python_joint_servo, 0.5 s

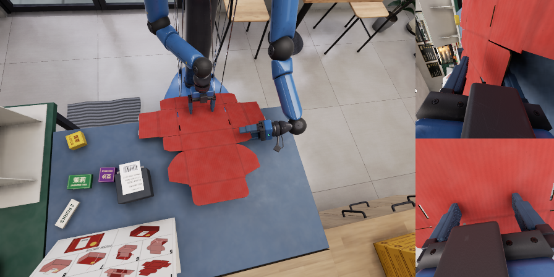R joints -27 -10 115 -9 -87 26, 413 -88 8, 34 0 -94, -1 -100 0, 94. L joints 6 33 43 65 -96 151, 582 66 58, -11 -92 -37, 25 34 -91, 57. Torso joints 692. Base. Camera 821 -233 843, -29 17 -94, 19 98 11
right.servo_j([-0.465, -0.183, 2.013, -0.159, -1.516, 0.458])
right.gripper.move(0.094)
left.servo_j([0.106, 0.581, 0.750, 1.143, -1.683, 2.628])
left.gripper.move(0.057)
torso.move(0.692)
base.move(0.000, 0.000, 0.000)

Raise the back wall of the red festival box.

right.servo_j([-0.463, -0.183, 2.010, -0.157, -1.512, 0.457])
left.servo_j([0.106, 0.582, 0.748, 1.143, -1.682, 2.626])
left.gripper.move(0.018)
